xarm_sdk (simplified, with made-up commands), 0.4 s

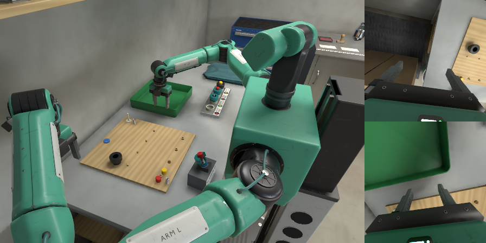R 584 -329 91, -1 -1 -100, -100 6 1, 63. L 571 340 278, 1 0 -100, 0 -100 0, 110. Camera 118 619 767, 27 -75 -60, -94 -35 2
right.set_servo_cartesian([583.6, -328.5, 91.2, 179.3, -0.5, -93.2])
right.set_gripper_position(485)
left.set_servo_cartesian([570.7, 339.9, 278.1, -179.9, -0.6, 0.0])
left.set_gripper_position(850)

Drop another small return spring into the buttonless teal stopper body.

right.set_servo_cartesian([658.3, -250.8, 90.9, 179.6, -0.4, -93.2])
left.set_servo_cartesian([570.7, 340.0, 278.0, -179.9, -0.6, 0.0])
